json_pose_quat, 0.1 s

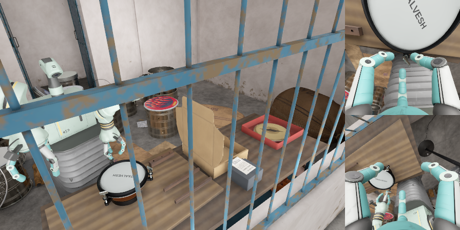R 560 -277 405, 0 1 -100, -94 -34 -1, 91, tips 0 -54 146, 47 27 147, -47 26 147. L 398 44 188, 0 0 -100, 43 -90 0, 42, tips 0 29 146, 26 -14 147, -25 -14 146. Base. Camera 1201 -371 822, -61 65 -46, 75 66 -6
{"right": {"position": [0.560, -0.277, 0.405], "rotation": [0.004, -0.820, 0.572, 0.000], "gripper": 0.091, "thumb": [0.000, -0.054, 0.146], "index": [0.047, 0.027, 0.147], "middle": [-0.047, 0.026, 0.147]}, "left": {"position": [0.398, 0.044, 0.188], "rotation": [0.001, 0.975, 0.223, -0.003], "gripper": 0.042, "thumb": [0.000, 0.029, 0.146], "index": [0.026, -0.014, 0.147], "middle": [-0.025, -0.014, 0.146]}, "base": [0.000, 0.000, 0.000]}

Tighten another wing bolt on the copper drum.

{"right": {"gripper": 0.092}, "left": {"position": [0.425, 0.052, 0.188], "rotation": [-0.003, 0.914, 0.405, 0.000], "index": [0.025, -0.014, 0.147], "middle": [-0.025, -0.015, 0.147]}}
